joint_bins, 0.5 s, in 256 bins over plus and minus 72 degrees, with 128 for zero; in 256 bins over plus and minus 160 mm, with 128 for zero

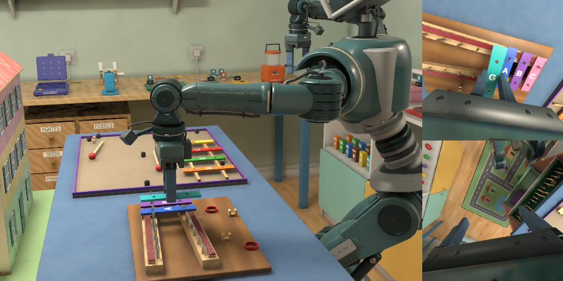R joints 137 60 -110 121 -59 97 -121, 339 -241 228, 0 0 -100, 0 100 0, 110. L joints 80 114 -79 84 -86 91 15, 200 683 91, 2 0 -100, 70 -72 2, 25. Torso joints 250. Base. Camera -480 1554 505, 53 -80 -26, -84 -55 -2

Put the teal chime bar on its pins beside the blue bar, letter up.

128 128 128 128 128 128 128 255 130 128 124 127 127 126 127 0 126 128 128 128
